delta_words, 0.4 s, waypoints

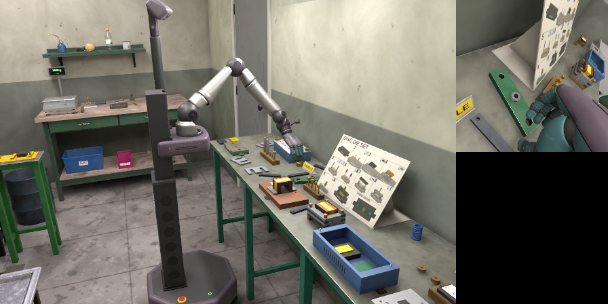R 336 663 1768, 3 100 3, 52 0 -85, 32, tips 15 23 125, 21 70 126, 4 70 125, -13 71 122, -27 73 109. Base. Camera 1625, -1 33 94, 100 4 0

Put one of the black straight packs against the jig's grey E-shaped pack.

R right 8 down 72 away 18 cw 10t500500500i500500500m500499499r500500500l500501500
